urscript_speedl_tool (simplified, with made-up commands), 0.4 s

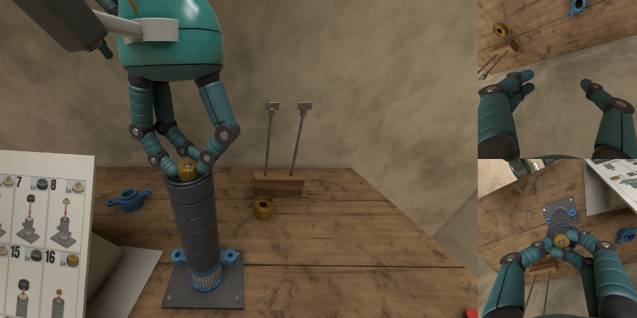R -54 93 161, 2 100 -1, -96 2 29, 4, tips 0 -15 144, 12 20 147, -12 -6 137. L -233 -39 379, 16 92 35, -93 1 38, 73, tips 0 46 145, 12 -44 146, -12 -45 147. Base. Head 0 29. Camera 354, 0 48 88, 100 0 0

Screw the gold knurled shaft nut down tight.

right: speedl(in_tool([0.001, 0.000, -0.004, 0.00, 0.01, -0.02]), a=5)
right: rq_move(234)
right: set_thumb([0.000, -0.080, 0.041])
right: set_index([0.000, 0.081, 0.033])
right: set_middle([0.000, 0.010, 0.003])
left: speedl(in_tool([0.000, 0.000, 0.000, 0.00, 0.00, 0.00]), a=5)
left: rq_move(107)
left: set_thumb([0.000, 0.000, 0.000])
left: set_index([0.000, 0.000, 0.000])
left: set_middle([0.000, 0.000, 0.000])
set_base([0.000, 0.000, 0.000])
set_head([0.00, 0.00])
